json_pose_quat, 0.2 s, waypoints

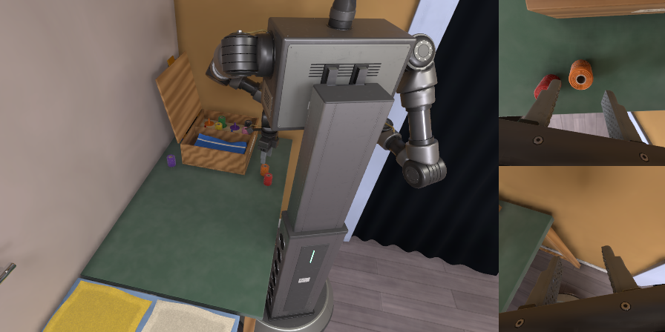R 341 -249 188, 68 13 -72, 20 -98 2, 50. L 275 94 101, 0 0 -100, 80 -60 0, 53. Base. Camera -757 387 969, 74 -16 -65, -16 -99 6
{"right": {"position": [0.341, -0.249, 0.188], "rotation": [0.031, -0.921, -0.097, -0.375], "gripper": 0.050}, "left": {"position": [0.275, 0.094, 0.101], "rotation": [0.000, 0.894, 0.449, 0.001], "gripper": 0.053}, "base": [0.000, 0.000, 0.000]}

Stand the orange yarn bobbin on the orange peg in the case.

{"right": {"position": [0.340, -0.248, 0.188]}, "left": {"position": [0.275, 0.093, 0.092], "rotation": [0.001, 0.892, 0.453, 0.001]}}
